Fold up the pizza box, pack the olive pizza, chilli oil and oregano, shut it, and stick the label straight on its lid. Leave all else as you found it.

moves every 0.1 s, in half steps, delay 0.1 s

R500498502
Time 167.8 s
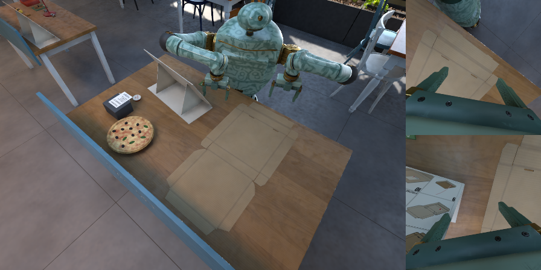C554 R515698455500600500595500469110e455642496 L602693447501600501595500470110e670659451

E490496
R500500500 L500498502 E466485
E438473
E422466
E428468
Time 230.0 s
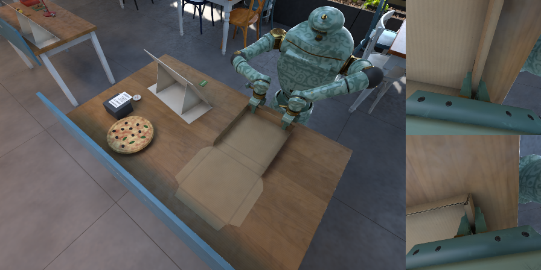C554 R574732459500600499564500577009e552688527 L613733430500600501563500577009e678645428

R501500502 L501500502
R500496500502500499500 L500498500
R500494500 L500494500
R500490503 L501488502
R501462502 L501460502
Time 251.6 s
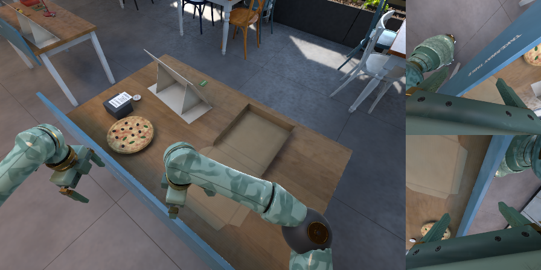C554 R473658307483599502484500401110e543616272 L409658320517598497516500599110e355629272

B527563465
B528564465
B528565464
B528564465
B528564465
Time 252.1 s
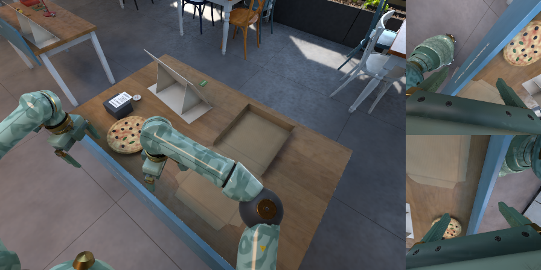C554 R458658329484599504471499404110e522616285 L396659350517598495529500596110e336629310

B528564464
B527563465
B526562466
B526561466
B526558467
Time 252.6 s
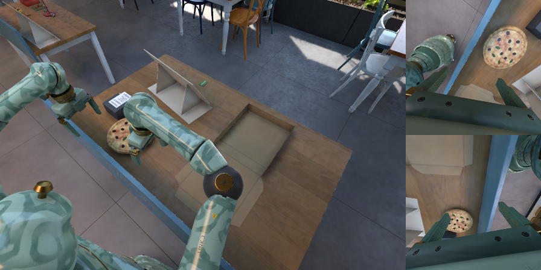C554 R446658351484599507458500409110e503616299 L387658380516598493542500591110e322629349

B525557469
B523555470
B522552471
B521550472
B520547474
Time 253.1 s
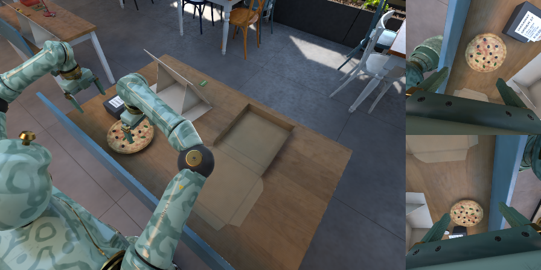C554 R438658370485599508449499414110e491616311 L383658406515598491551500586110e316629377

B518543476
B517540478
B516537480
B514533482
B512529484
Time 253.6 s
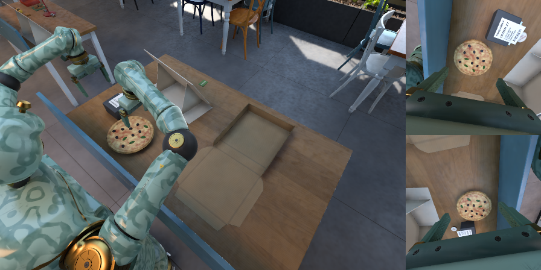C554 R434658387486599510441499419110e481616323 L382658427514598490559500581110e313629405

B510524487
B508520489
B506516491
B504512494
B503507496
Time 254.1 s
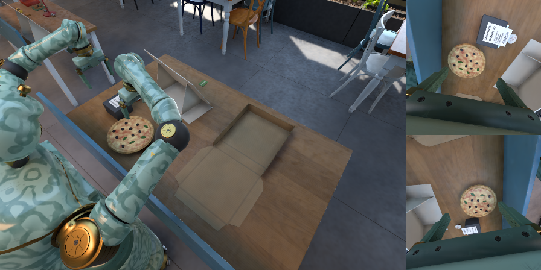C554 R432658397486599510437499422110e476616330 L382659440514598489563500578110e311629422

hold
hold
hold
hold
hold
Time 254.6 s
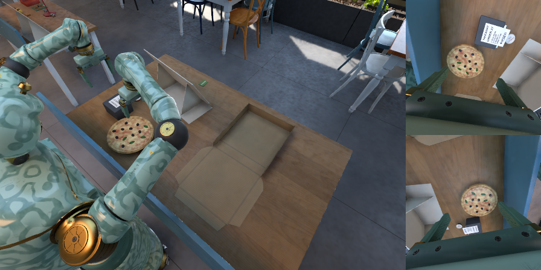C554 R432658397486599510437499423110e476616331 L383658440514598489563500577110e312629422

hold
hold
R502528514500480500500 L483528470500482500500
R503556531500462500500 L465556443500462500500
R503568537500456500500 L457566437500456500500
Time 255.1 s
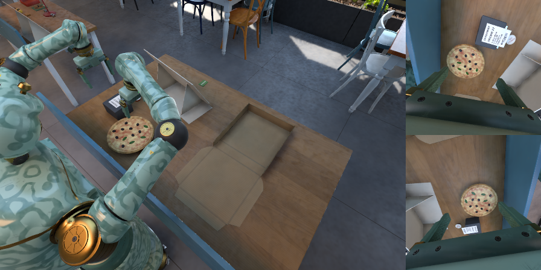C554 R433660399486599510441500419110e475619332 L381661438514598490559500581110e309630421

R504566536501456502500 L458566438500456500500
R506570532501462502500 L465570443500462500500
R505574525503470500500 L473574452498470501500
R503578519502478499500 L480578467497478500500
R502584512502486499500 L486582480499488498500
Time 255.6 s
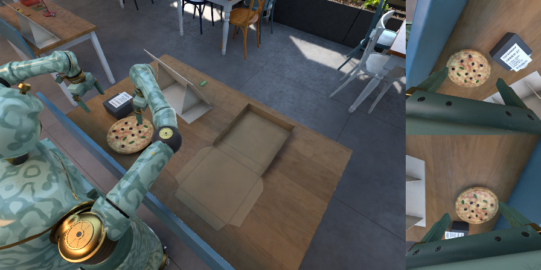C554 R434682408483598504476500403110e468638339 L371683422516599496523500597110e290638412

R500588506 L492588491500496500500
R500590500 L497590497
R502590499 L499590498
R500582500 L498582501
R499550498 L498550501
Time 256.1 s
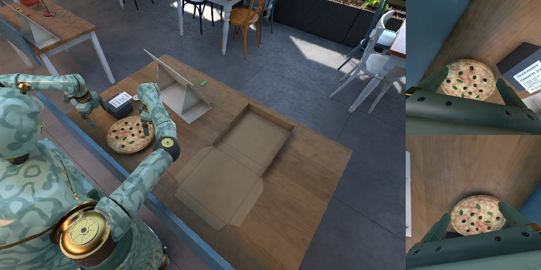C554 R434704409483598503480500402110e467651339 L370705420517599496520500598110e289642411

R499516498 L499516498
hold
hold
hold
hold
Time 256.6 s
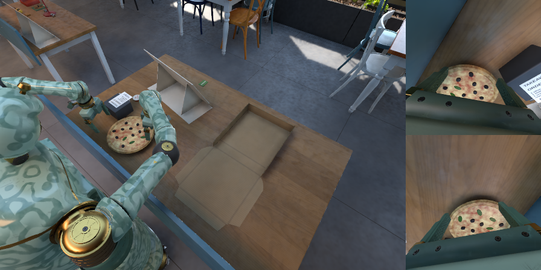C554 R434711409483599504480500402110e466655339 L369711420517598496520500598110e290643411

L502498499
R503498500 L503498500
hold
hold
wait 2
R499500498 Le503488503
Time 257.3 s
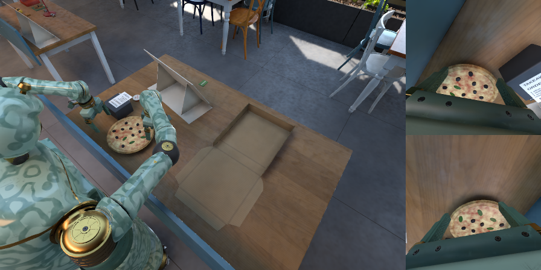C554 R435711410483599504480500402110e466655339 L370711420517598496520500598110e290643411

hold
Le503488503
hold
Le503488503
Le504480505
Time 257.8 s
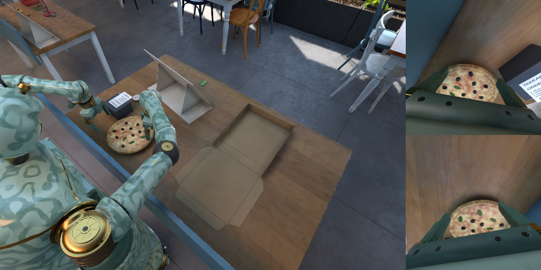C554 R434711410483599504480500402110e466655339 L370711420517598496520500598110e291640412

L498498501
Le504482505
hold
Le504484505
hold
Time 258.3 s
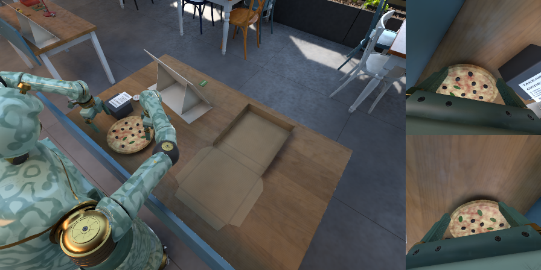C554 R434711410483599504480500402110e466655339 L370711420517598496520500598110e292636413

hold
L499498498501500502500
hold
L502500499
R497528497500502500500 L503530503500502500500
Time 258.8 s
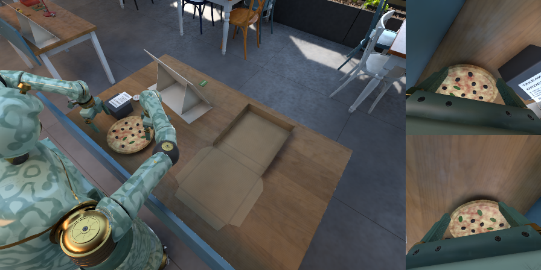C554 R434711410483599504480500402110e466655339 L370711420517599497520500598110e292635413

R496568495500506500500 L504570507500506500500e523522515
R495584497500506500500 L504584507500506500500e520536514
R494574500 L504574502e522532513
R494556500 L503558497e519524510
R494544500 L503546497e514522507
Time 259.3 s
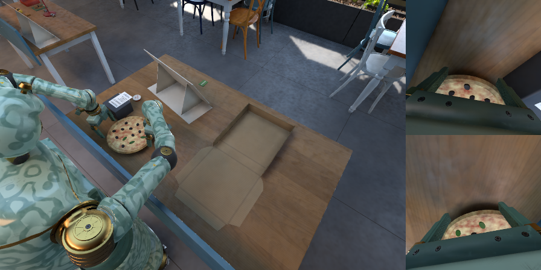C554 R433727409483599504477500403110e462663338 L371727421516599496523500597110e298640417

R496526501 L502528499e508516503
R497512500 L502510499
hold
hold
R496500501 L506504498
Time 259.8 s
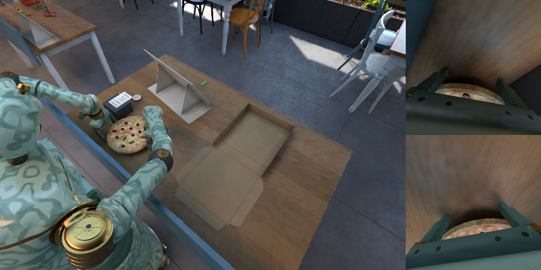C554 R433733409484599504477501403110e460666338 L371733421516599495523501597110e300643418

R491498502 L510500497
R487496503 L516498497
R488496502 L514494498
L509494498
hold
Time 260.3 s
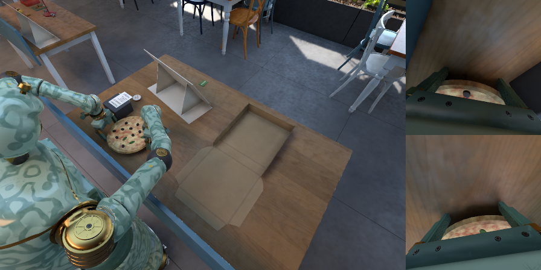C554 R431733410484599504477500403110e458666339 L374733421516599496523500597110e301643419

hold
hold
hold
R494494500501500504500 L503494497500500497500
R494480500503502513500 L506480498497500487500
R494464500505502525500 L507464496493498477500
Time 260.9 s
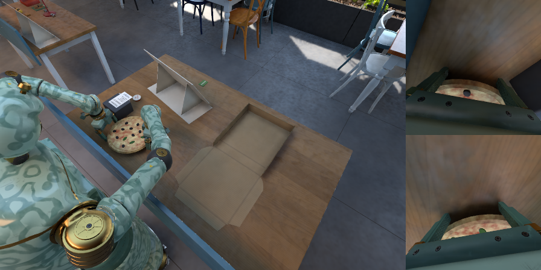C554 R430732410482598504478500403110e458666339 L374732421518598496524500597110e301643418

R499456498505500530500 L515456495493498470500
R506456498506500532500 L523456493494500468500
R519458497509500532500e543500477 L536460493493500470500
R526462496509500532500 L545462491493500470500
R530464498507500533500 L549464493493502467500
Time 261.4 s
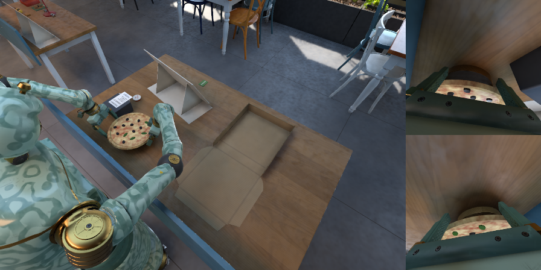C554 R435721409453588511477500403110e471667332 L382720419547588489522500597110e291642412

R528466499507500533500 L547468494493502467500
R527468501507502533500 L547470494491502465500
R526472499507502533500 L544470494493500467500
R514480501505500522500 L529480497496500480500
L512492498
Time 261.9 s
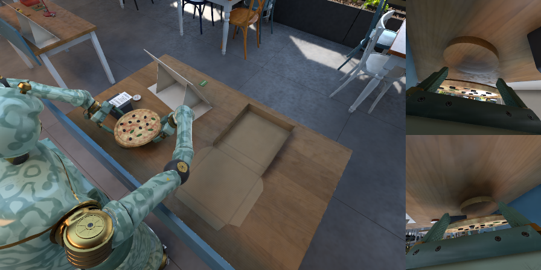C554 R443714409432571516477500403110e474669329 L392713419568572484523500597110e291643412

hold
hold
hold
hold
hold
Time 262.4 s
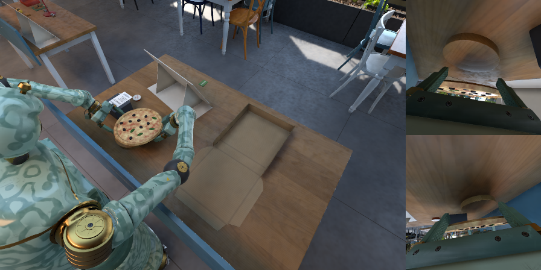C554 R443713409431571516477500403110e474669329 L392713419569571484523500597110e291643412

hold
hold
R497494497 L505494496
R502476493500504500500 L512474495500504500500
R510454487500506500500 L519450494500506500500
R516436481500506500500 L526436491500508500500
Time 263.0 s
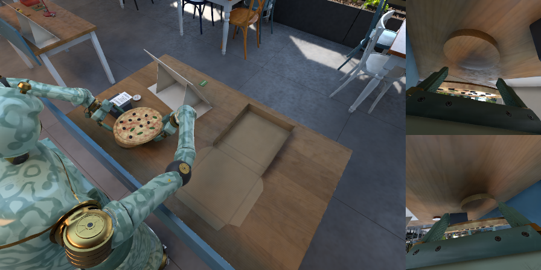C554 R444710408431571518475500403110e476668327 L394709419568571483524500597110e291643412

R517428480500508500500 L530428493500508500500
R519426479498508501500 L533424493500510500500
R520426478498510501500 L535424491499510498500e521478516
R523428475500510500500 L538426492499512498500
R526430472500512500500 L542428491500512500500
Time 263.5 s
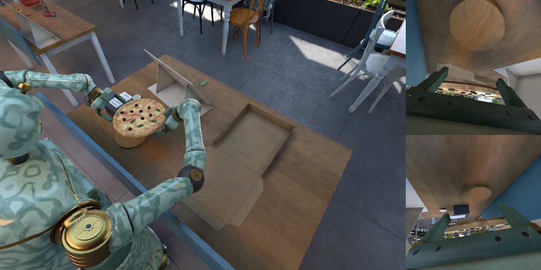C554 R450691403434571524467500406110e487662319 L401690417567571477532500595110e294639414

R529430470498512501500 L546430490500514500500
R532434467498512501500e536464459 L548434488500514500500
R535442465500514500500 L555440487500516500500
R540448461500518500500 L561446485500518500500
R543456458500518503500 L566454485500518500500
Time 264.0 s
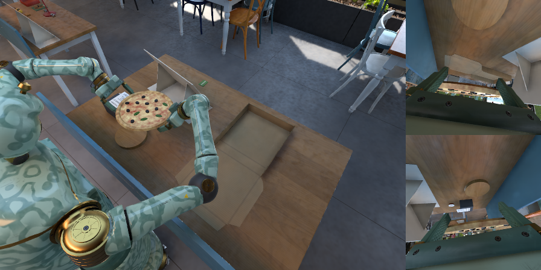C554 R460674394438571533454500411110e497654308 L414673415562571468546500589110e307633421

R543464458500518503500 L568464484500520500500e578478520
R542474459500518500500 L568474484502520499500e580482516
R540482461500518500500 L565482484502518499500e578488512
R534490466498516501500 L555490485500516500500e569490507
R526494472498512501500 L546494487500512500500
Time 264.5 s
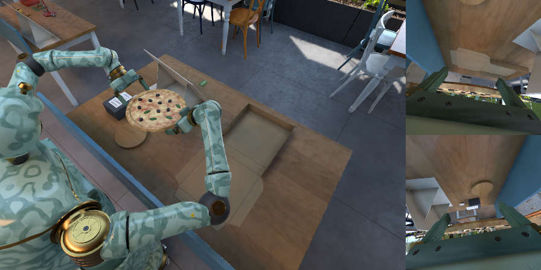C554 R474666382445571544438500422110e505650290 L433666411555571456562500578110e331627426

R513496484500506500500 L526498491
R500498494500502500500 L509498495
hold
L500498497500500500500
hold
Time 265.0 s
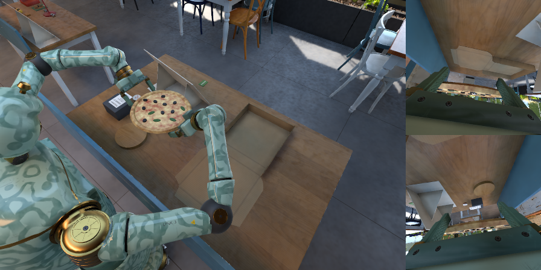C554 R476666380446571546435500424110e506650287 L436666411554571455564500577110e335627426

hold
L500498497
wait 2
B500499500
B499497501
B499496502
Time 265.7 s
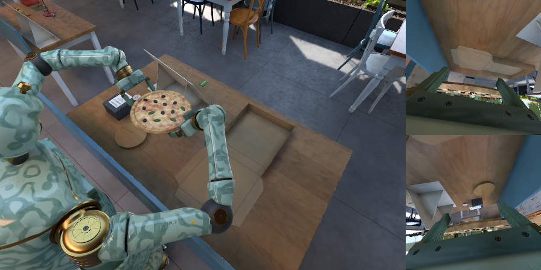C554 R476666380446571546435500424110e506650286 L437666410554571454564500576110e335627426

B499494502
B498493502
B498492503
B498491503
B498491503
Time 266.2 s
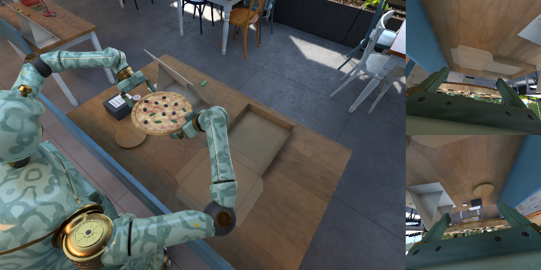C554 R478666378446571545436500423110e509650284 L438665408554571455564500577110e337627422

B498491503
B498490503
B498490503
B498491503
B498491503
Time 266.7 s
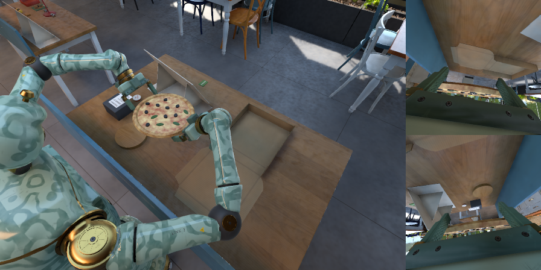C554 R480666375445571545437500422110e512650282 L440665404555571456563500578110e338627418

B498492503
B498493502
B499494502
B499495502
B499496501
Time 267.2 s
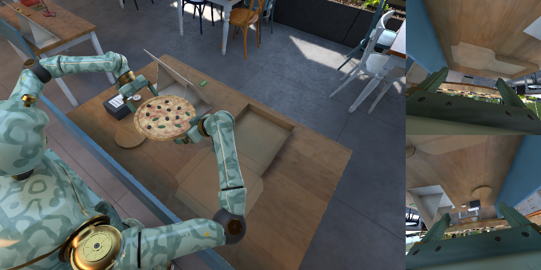C554 R482666372445571544438500422110e514650280 L441665402555571456562500578110e340627414

hold
hold
B500499500
B499497501
B499496502
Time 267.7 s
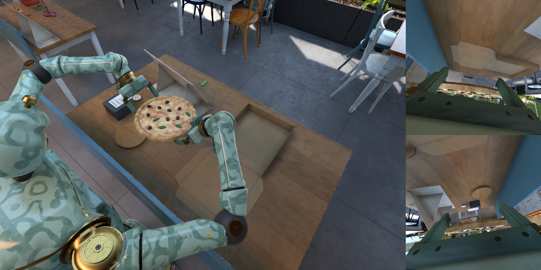C554 R482666372445571544438500422110e515650279 L442666401555571456562500579110e340627413

B499495502
B498493502
B498492502
B498491503
B498491503
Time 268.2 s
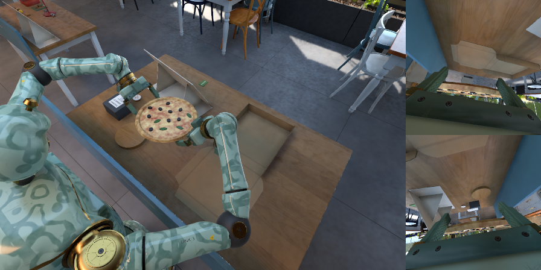C554 R484666370444571543439500421110e517650278 L443666399556571457561500579110e341627411

B498490503
B498490503
B498491503
B498491503
B498491503
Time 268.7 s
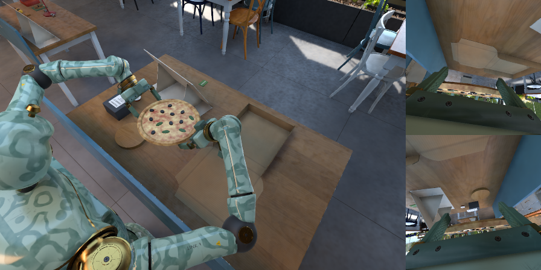C554 R486666367444571543440500420110e521650275 L445666395556571457560500580110e343627405

B498492503
B498493502
B499494502
B499496501
B499498501
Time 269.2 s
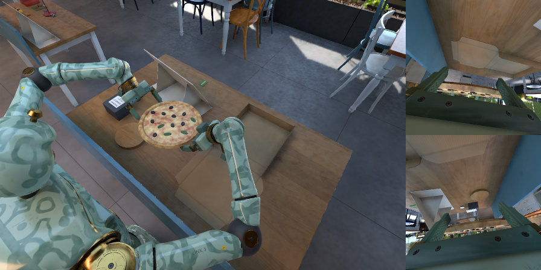C554 R488666365443571542440500420110e523650273 L447665393556571458560500580110e345627402

hold
B500499500
B500498500
B499496501
B499495502
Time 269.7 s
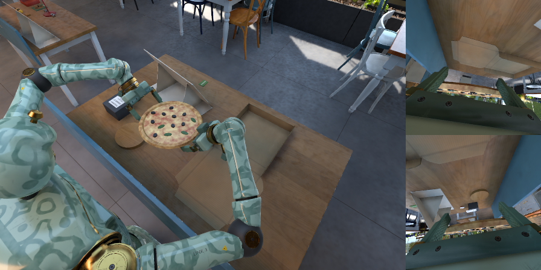C554 R488666364443571542440500420110e524650273 L447666392557571458559500580110e345627402

B499494502
B498493502
B498492503
B498491503
B498490503
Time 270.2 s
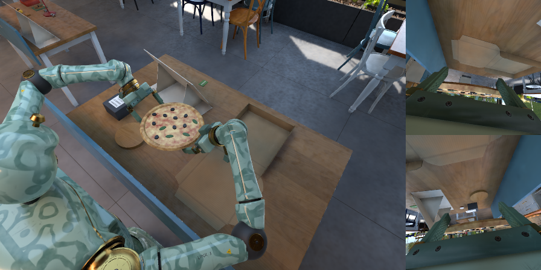C554 R490666362443571542441500419110e527650271 L449665389557571459559500581110e347627398

B498490503
B498490503
B498490503
B498491503
B498492503
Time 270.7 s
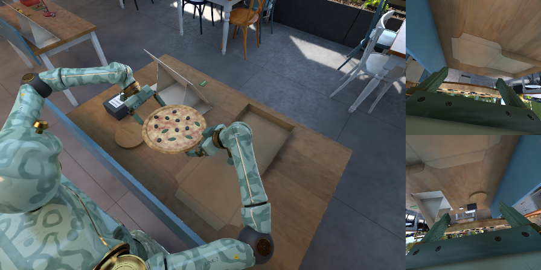C554 R493666359442571541442500418110e531650268 L451666386557571459558500582110e349627393

B498493502
B498494502
B499495502
B500496501
hold
